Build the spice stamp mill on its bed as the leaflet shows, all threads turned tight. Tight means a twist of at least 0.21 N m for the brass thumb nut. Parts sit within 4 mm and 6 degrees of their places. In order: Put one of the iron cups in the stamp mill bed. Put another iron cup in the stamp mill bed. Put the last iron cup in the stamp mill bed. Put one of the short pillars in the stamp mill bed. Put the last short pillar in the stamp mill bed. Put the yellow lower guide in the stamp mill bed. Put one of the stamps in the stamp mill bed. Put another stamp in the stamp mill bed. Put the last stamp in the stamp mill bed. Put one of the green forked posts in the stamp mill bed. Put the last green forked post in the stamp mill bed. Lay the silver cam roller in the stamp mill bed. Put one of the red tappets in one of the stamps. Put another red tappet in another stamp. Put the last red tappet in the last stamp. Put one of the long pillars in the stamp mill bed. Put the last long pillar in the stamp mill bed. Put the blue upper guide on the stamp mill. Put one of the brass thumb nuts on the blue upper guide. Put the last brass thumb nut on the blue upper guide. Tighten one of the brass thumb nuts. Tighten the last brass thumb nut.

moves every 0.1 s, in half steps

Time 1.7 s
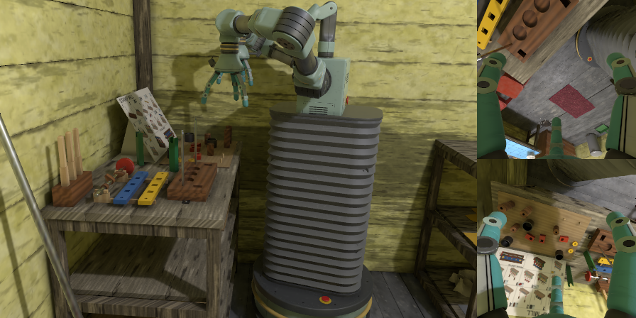C517 R499542673500600500469500405142t500418647i571541647m429541647e521502737 L492548575500600500531500595142t500582647i571459647m429459647e537492520

R502498502 L502498502
B500503503
B501511510
B502522521
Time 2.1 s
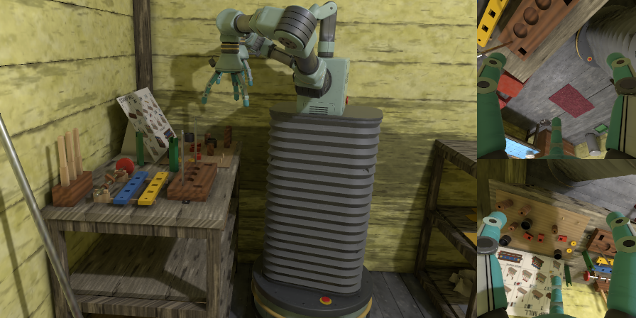C517 R498542670500600499470499405142t500418647i571541647m429541647e520502735 L493548572500600500530500596142t500582647i571459647m429459647e538492518

L501500492 B502534532
B502544542
B502552549
B502558554
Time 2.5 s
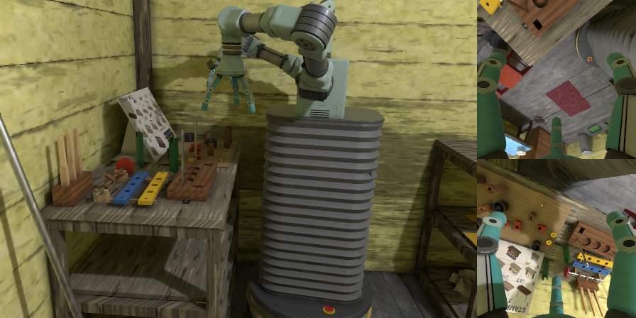C517 R489542640501600500482500402142t500418647i571541647m429541647e504502711 L496549542500600500518500598142t500582647i571459647m429459647e546493498

B502561557
B502561558
B502559556
B501555552
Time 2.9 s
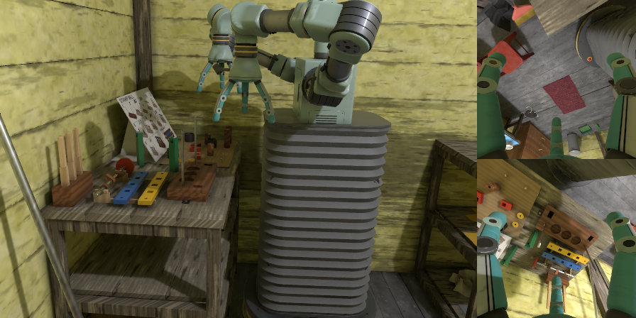C517 R484542600500600500498500400142t500418647i571541647m429541647e487502673 L506549505500600501502499600142t500582647i571459647m429459647e563493469

B501549546
B502540539
B502530529
B501519518
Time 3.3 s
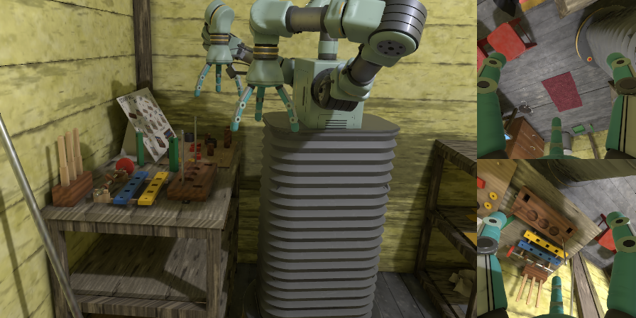C517 R484542575500600501508501400142t500418647i571541647m429541647e479502645 L516549482500600501491499600142t500582647i571459647m429459647e577492451

B500508508
hold
hold
hold
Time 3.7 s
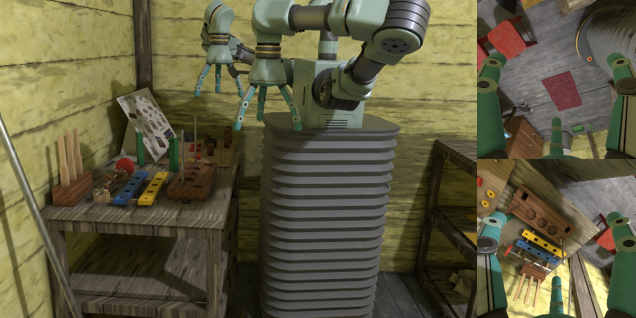C517 R484542575500600500509500400142t500418647i571541647m429541647e479502642 L517548482500600500491500600142t500582647i571459647m429459647e579492449

hold
hold
hold
hold
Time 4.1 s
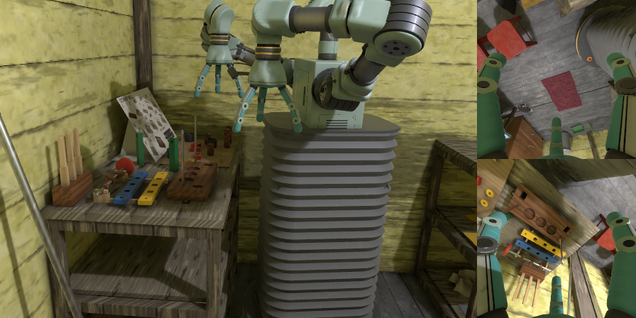C517 R484542574500600500509500400142t500418647i571541647m429541647e479502641 L517549481500600501491499600142t500582647i571459647m429459647e579493449

hold
R494510536t500505500i496498500m504498500
R484522568500498500500t500512500i490494500m510494500
R472534607t500511500i490494500m510494500
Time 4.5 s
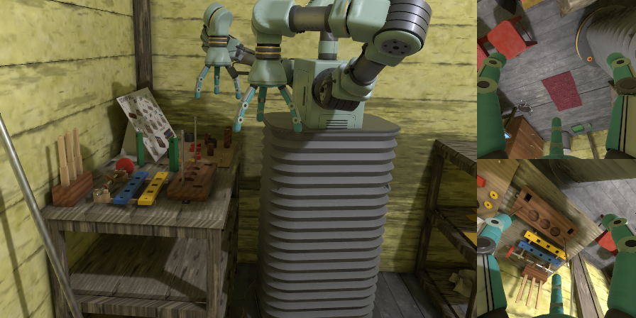C517 R482544580500600500509500400130t500427647i563537647m437537647e478503646 L517549481500600500491500600142t500582647i571459647m429459647e579492449

R466540630500498500500t500509499i491495499m509495499
R464546642500498500500t500506500i491495500m509495500
R463548645500496500500t500505500i490494500m510494500
R464548642t500506500i490494500m510494500
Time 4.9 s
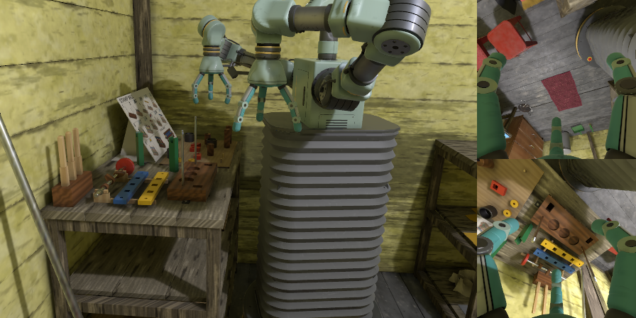C517 R475553605500600500511500401107t500435647i552530647m448530647e482510669 L517548481500600500491500600142t500582647i571459647m429459647e579493449

R462546643500496500500t500507500i490494500m510494500
R464546642t500508500i490494500m510494500 L502498500
R463546645502496502500t500508500i490494500m510494500
R463548645t500508500i490494500m510494500
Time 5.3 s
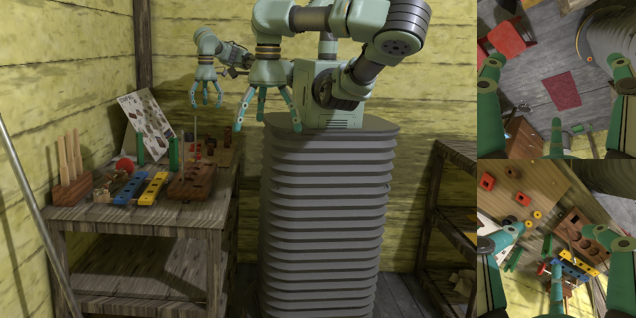C517 R468561629500600500513500401082t500445647i540523647m460523647e492516691 L517548481500600500491500600142t500582647i571459647m429459647e579493449

R462546643t500508500i496498500m504498500
R462546643500498500500t500508500i495498500m505498500
R462546643500496500500t500511500
R462548643t500503500i494497499m506496499
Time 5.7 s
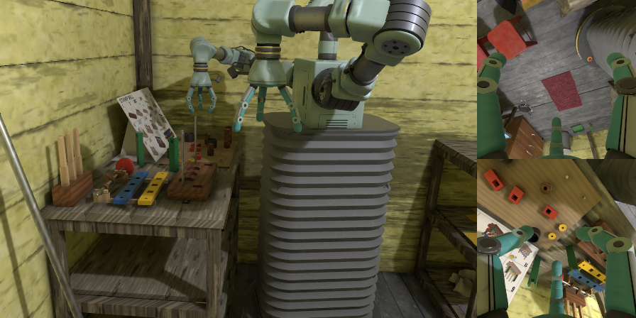C517 R461570654501600500515499401066t500457647i534520647m466520647e504521706 L517548481500600500491500600142t500582647i571459647m429459647e579493449

R462548643t500510498i485491496m515491496
R462546643502498502500t500502500i498498500m502499500
R462546643502496502500t500503500i504502501m496502501
R462546641
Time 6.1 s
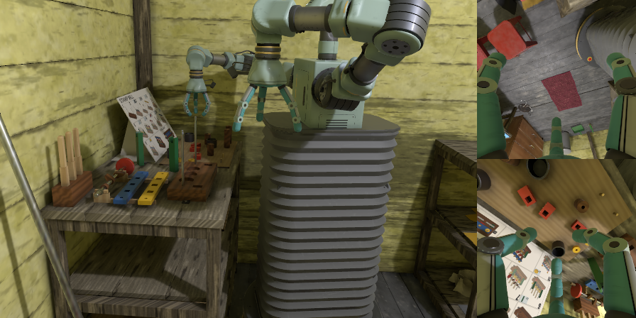C517 R454578679500600500517500401058t500461646i531518646m469518646e514525714 L517548481500600500491500600142t500582647i571459647m429459647e579493449

R462548641500496500500
R462546641i502501500m498501500
R464548640
R464550640502496502500
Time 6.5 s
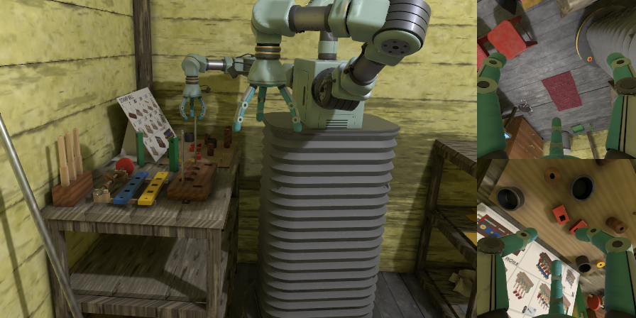C517 R447587704501600499518499402061t500461646i533519647m467519647e516529716 L517548481500600500491500600142t500582647i571459647m429459647e579493449

R463556637
R466568626502496502500
R469578609
R478580573
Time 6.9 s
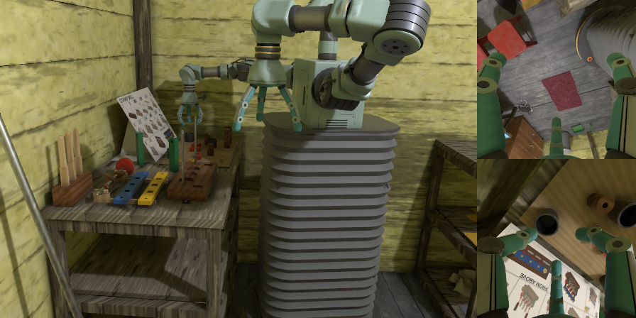C517 R441600726501600500520499402062t500461646i534519647m466519647e511534712 L517548482500600500491500600142t500582647i571459647m429459647e579493449

R489570539500498502500
R496546511
hold
hold
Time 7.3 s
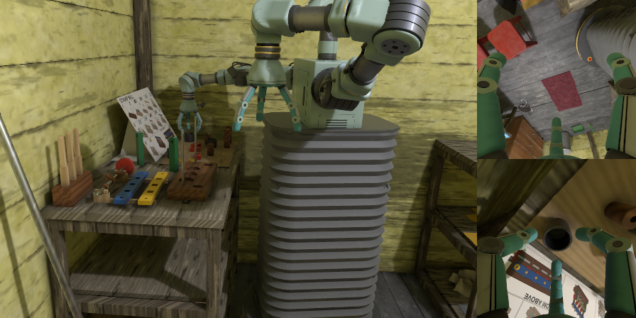C517 R440608729501600500521499402062t500461646i534519647m466519647e507539709 L517548482500600500491500600142t500582647i571459647m429459647e579493449

hold
hold
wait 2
R504494497
R503492495
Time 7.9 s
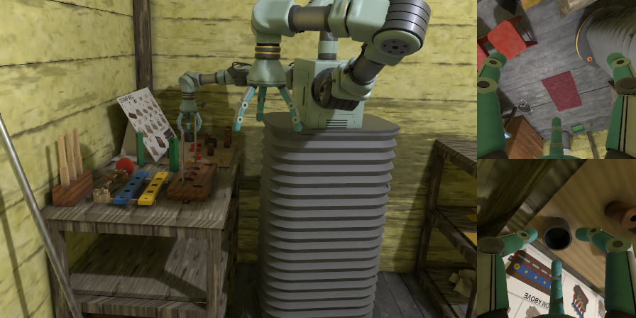C517 R440608729500600500521500402062t500461646i534519647m466519647e507539710 L517548482500600500491500600142t500582647i571459647m429459647e579493449

hold
hold
hold
R504516499
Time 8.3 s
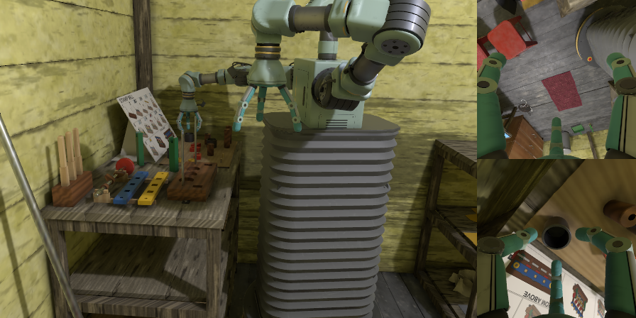C517 R440607729500600500521500402062t500461646i534519647m466519647e507539710 L517548482500600500491500600142t500582647i571459647m429459647e579493449

R504534499502500502500
R504540499
R504532499t500504500i496498500m504498500
R504516499
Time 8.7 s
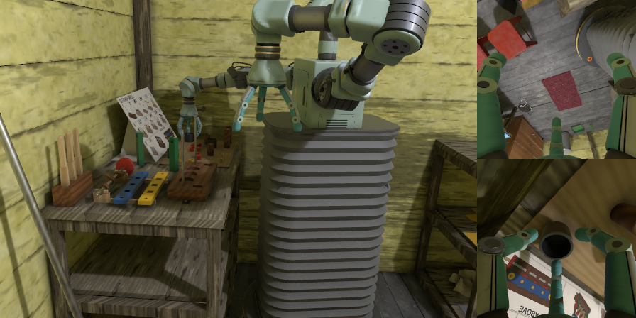C517 R441614729500600501521501402058t500463646i532519647m468518647e507542710 L517548482500600500491500600142t500582647i571459647m429459647e579493449

R504508499t500505500i496498500m504498500
Rt500505500i496497500m504498500
Rt500504500i496497500m504498500
Rt500504500i496498500m504497500
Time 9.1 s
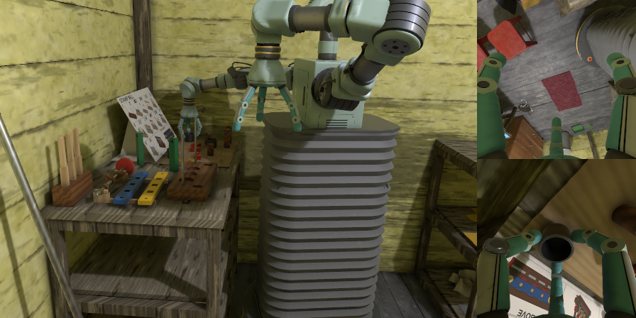C517 R441615729500600501521501402048t500468647i527516647m472516647e508542710 L517548482500600500491500600142t500582647i571459647m429459647e579493449

Rt500499500i499499500m501499500
Rt500505499i494497498m506496498
Rt500510497i488493495m512493495
Rt500514495i483490493m517490493
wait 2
R500464490
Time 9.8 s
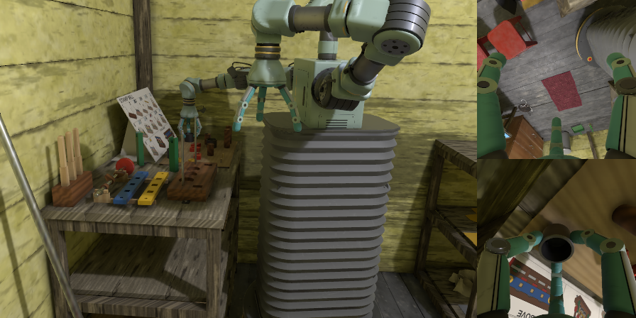C517 R441615729500600501521501402044t500470646i526515646m474515646e508542710 L517548482500600500491500600142t500582647i571459647m429459647e579493449

R499432472
R496406434
R498404395
R494418363
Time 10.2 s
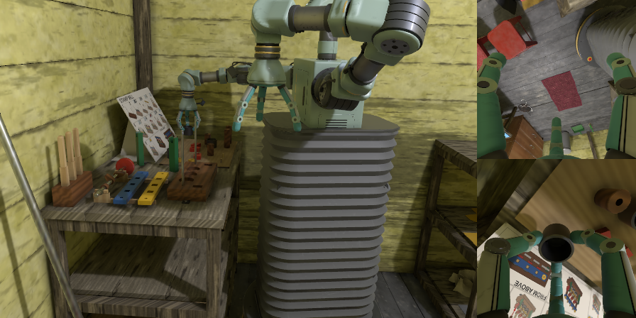C517 R440603720500600501521501402044t500470646i526515646m474515646e510536712 L517548482500600500491500600142t500582647i571459647m429459647e579493449

R493432349
R492448343e474474478
R492454341
R492458341
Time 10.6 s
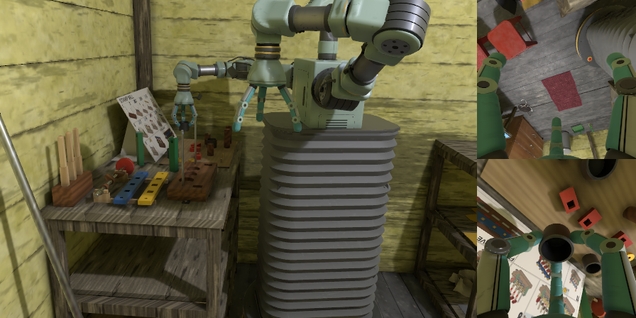C517 R438593693499600501521501402044t500470646i526515646m474515646e507531710 L517548481500600500491500600142t500582647i571459647m429459647e579493449

R494458341
R492456341498502500500
R492458341
R492458341
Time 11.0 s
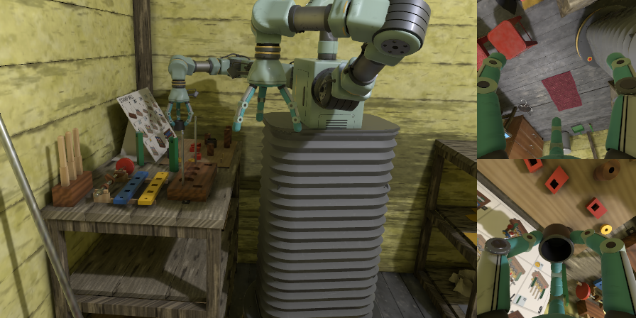C517 R437586665500600501520501402044t500470646i526515646m474515646e498528701 L517548481500600500491500600142t500582647i571459647m429459647e579493449

R492458341
R492456341
R492456341
R492458341
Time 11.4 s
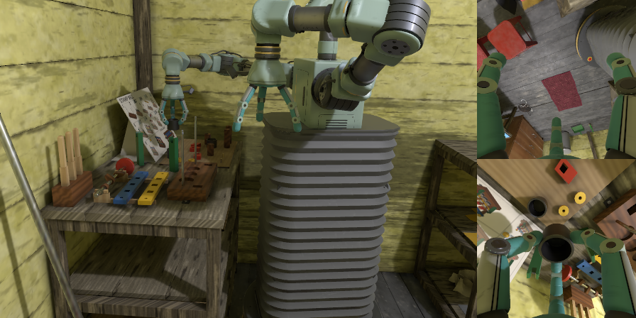C517 R435579637500600501520501402044t500470646i526515646m474515646e486525685 L517548481500600500491500600142t500582647i571459647m429459647e579493449

R492458343
R494458343
R494458343498500500500
R502468341
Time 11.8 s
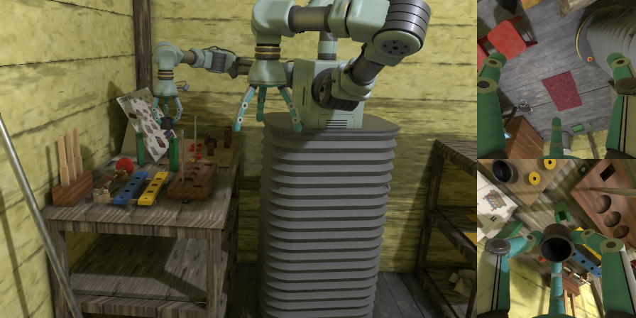C517 R433573609500600501520501402044t500470646i526515646m474515646e477521664 L517548481500600500491500600142t500582647i571459647m429459647e579493449

R513482345
R536514362
R557546384i485490494m516492494
R580582423
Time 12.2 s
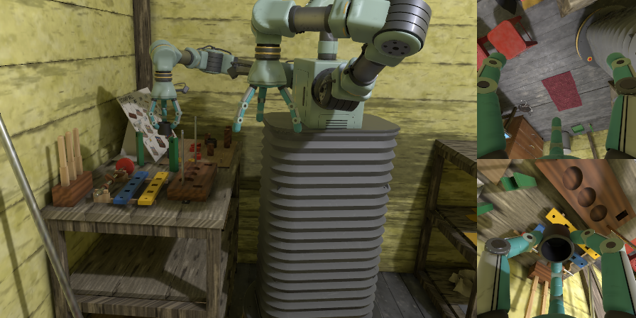C517 R438574584500600501520501402044t500470646i526515646m474515646e474522644 L517549481500600500491500600142t500582647i571459647m429459647e579493449

R594604457
R599618484
R592620494
R569606498
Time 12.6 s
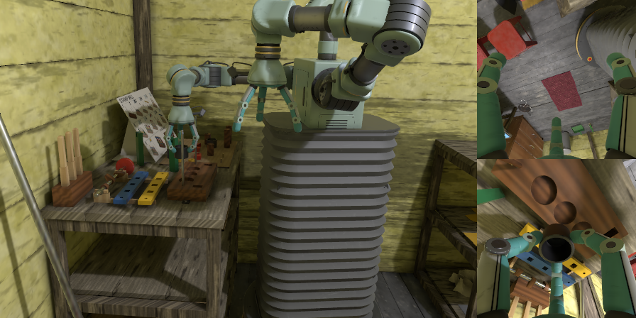C517 R454594578499600500520501402044t500470646i526515646m474516646e473536645 L517548481500600500491500600142t500582647i571459647m429459647e579493449

R542584499500500498500
R518548501
R508520501
hold
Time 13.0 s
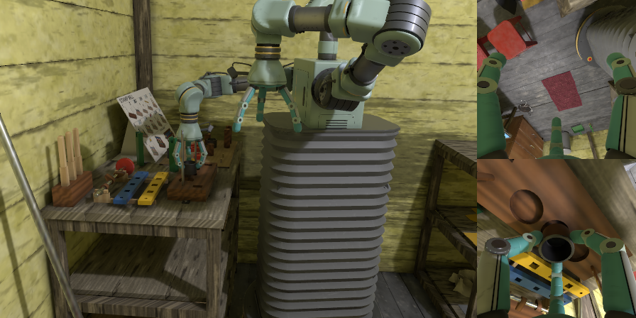C517 R459606577500600500520500402044t500470646i526515646m474516646e474545646 L517549481500600500491500600142t500582647i571459647m429459647e579493449

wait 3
R501496504
R501496506
hold
hold
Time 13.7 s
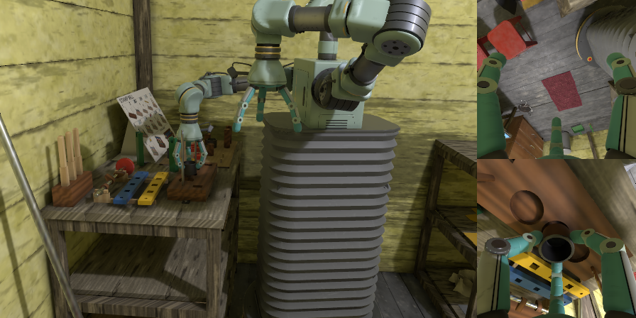C517 R459606578500600500520500402044t500470646i526515646m474516646e474545646 L517548481500600500491500600142t500582647i571459647m429459647e579493449

R503496504
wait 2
Rm515490494
R503496504
R503498506
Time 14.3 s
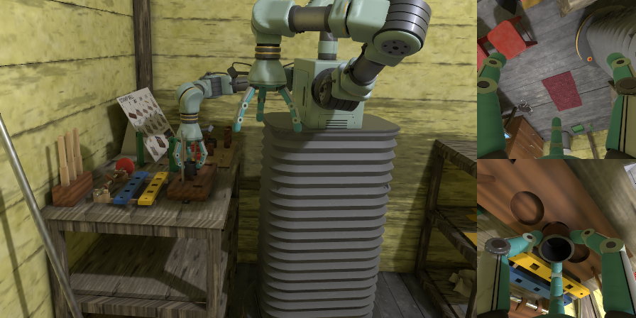C517 R459606578500600500520500402044t500470646i526515646m474515646e474545647 L517548481500600500491500600142t500582647i571459647m429459647e579493449

R503504506
R501508504
R500510502
R500510502
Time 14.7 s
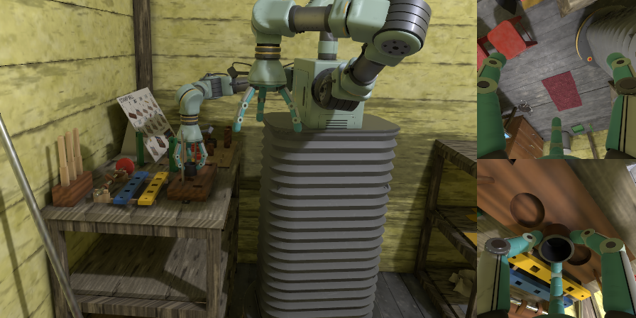C517 R459608578501600500520500402044t500470646i526515646m474515646e474546647 L517548481500600500491500600142t500582647i571459647m429459647e579493449

R502510502500500502500
R502510502
hold
hold
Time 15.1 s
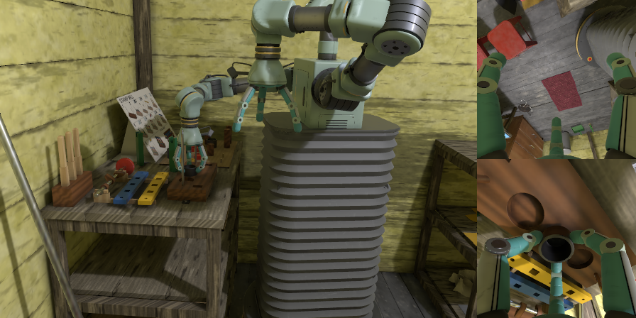C517 R459610578500600501520501402044t500470646i526515646m474515646e474548647 L517548481500600500491500600142t500582647i571459647m429459647e579493449

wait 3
Rt500506498i492495497m508495497
Rt500501500i499500500m501500500
Rt500499500i501501500m499501500
R502492502t500498500i502501500m498501500
R498462502t500496500i503501500m497502500
R490426502t500500499i500499500m501500500
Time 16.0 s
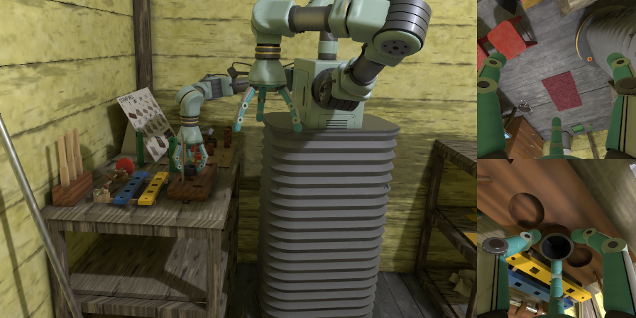C517 R459607578500600501520501402052t500466646i529516646m470517646e474547647 L517549481500600500491500600142t500582647i571459647m429459647e579493449

R470390503t500496500i505503500m496502500
R451376509t500496500m496502500
R432378520
R426394540
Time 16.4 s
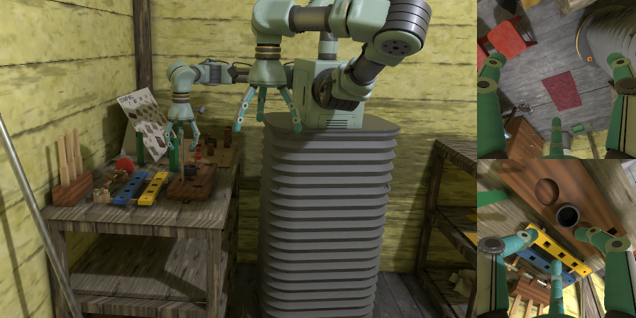C517 R450587580500600501520501402060t500462646i533519646m467519647e473532646 L517548481500600500491500600142t500582647i571459647m429459647e579493449

R430424575t500499500m499501500
R441454612
R456484640
R468502652
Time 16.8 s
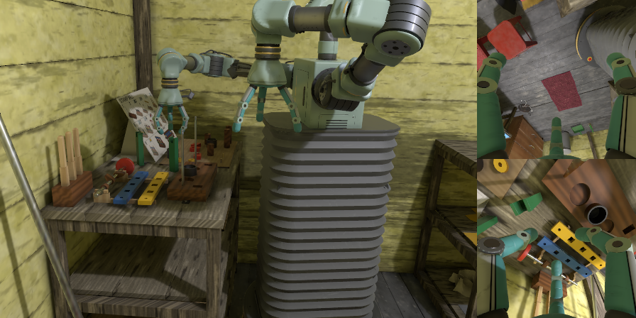C517 R440579599500600500520500402061t500462646i533519646m467519647e475525657 L517548481500600500491500600142t500582647i571459647m429459647e579493449

R477514654500498500500
R480520652
R482524651
R482528651
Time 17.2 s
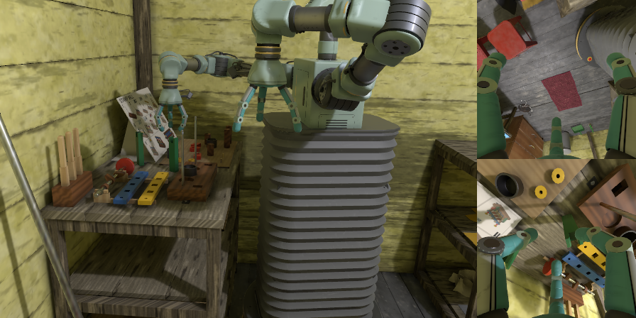C517 R436583625500600500520500402061t500462646i533519646m467519647e481526676 L517548481500600500491500600142t500582647i571459647m429459647e579493449

R482538649
R483554643500500500500
R485578622
R489596597
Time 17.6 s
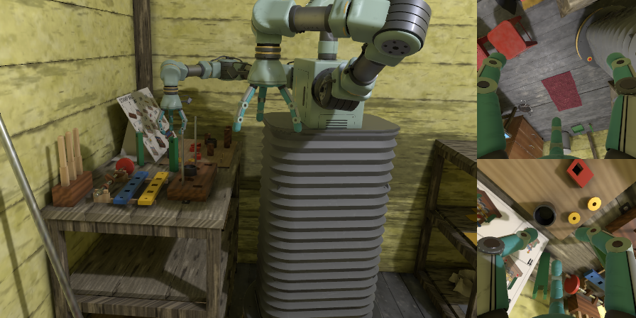C517 R432594649500600500520500402061t500462646i533519646m467519647e489531690 L517548481500600500491500600142t500582647i571459647m429459647e579493449

R494598560
R499582531
R501548508
R502520502
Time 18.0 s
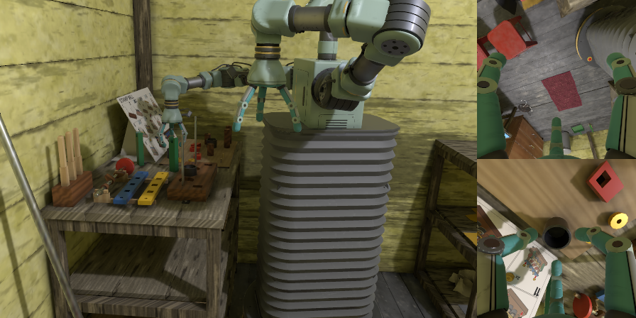C517 R431607655500600500520500402061t500462646i533519646m467519647e491539692 L517548481500600500491500600142t500582647i571459647m429459647e579493449

hold
hold
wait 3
R502496498
hold
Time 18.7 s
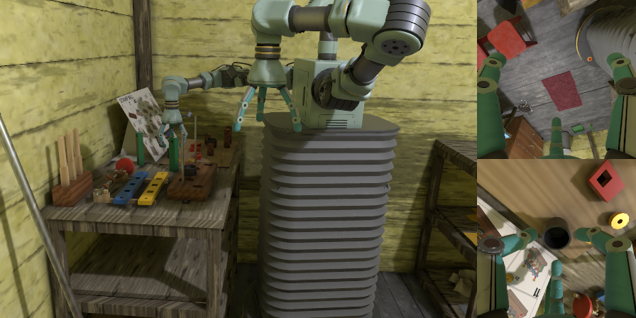C517 R431607654500600500520500402061t500462646i533519646m467519647e491539692 L517548481500600500491500600142t500582647i571459647m429459647e579493449

hold
R502498502
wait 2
R502518502
R504536501
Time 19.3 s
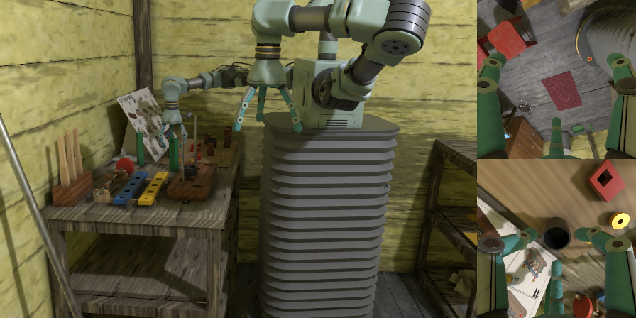C517 R431609654500600500520500402061t500462646i533519646m467519647e491540692 L517548481500600500491500600142t500582647i571459647m429459647e579493449

R504542501500498500500
R502532502t500503500i497498500m503498500
R500518502t500504500i496498500m504497500
R502510502t500504500i496498500m504497500
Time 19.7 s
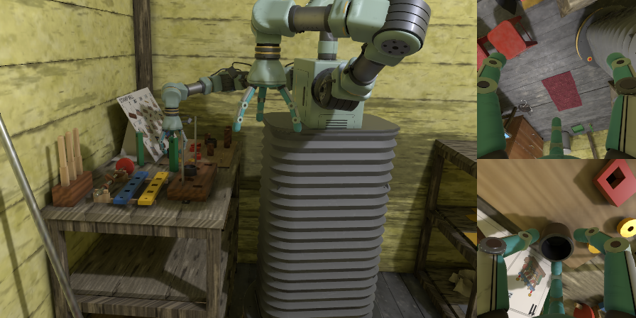C517 R432615655500600500521500402055t500465646i531518646m469518647e490543692 L517548481500600500491500600142t500582647i571459647m429459647e579493449

Rt500504500i496498500m504498500
Rt500504500i496498500m504498500
Rt500504500i496498500m504498500
Rt500504500i496498500m504498500
Rt500501500i498499499m503499499
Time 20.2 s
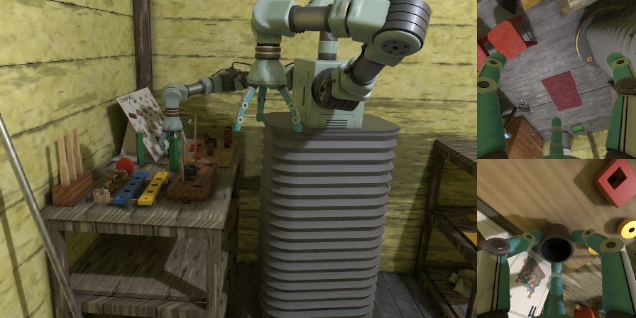C517 R432615655500600500521500402046t500469647i527516647m473516647e491544692 L517548481500600500491500600142t500582647i571459647m429459647e579493449

Rt500506498i492495497m509495497
Rt500511496i485491494m515491494
Rt500513496i483490493m517490493
Rt500512496
Rm516491493
hold
R502490502
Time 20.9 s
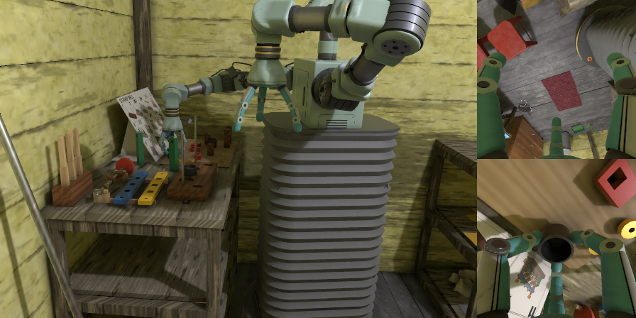C517 R432615655500600500521500402043t500470646i526515646m474515646e491544692 L517548481500600500491500600142t500582647i571459647m429459647e579493449

R502460502498498500500
R502422500498494500500
R501380496500490500500
R504356487500488500500
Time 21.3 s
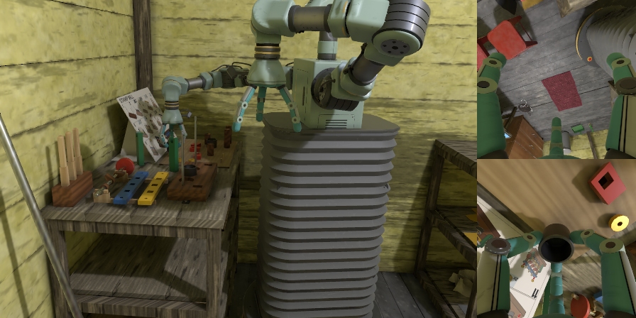C517 R432605655500600500524500403043t500470646i525515646m474515646e491538693 L517548481500600500491500600142t500582647i571459647m429459647e579493449

R506348466500486500500
R512356441500484500500
R516382408500484500500
R519412381500484500500
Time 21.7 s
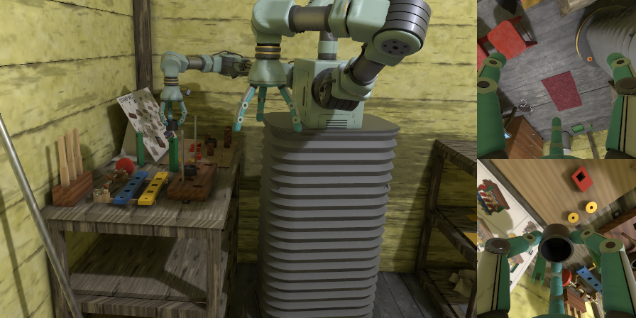C517 R433581646500600500533500405043t500470646i525515646m474515646e489524689 L517548481500600500491500600142t500582647i571459647m429459647e579493449

R524446360500484500500
R524470349500484500500
R525486345500486500500
R525492345500486500500
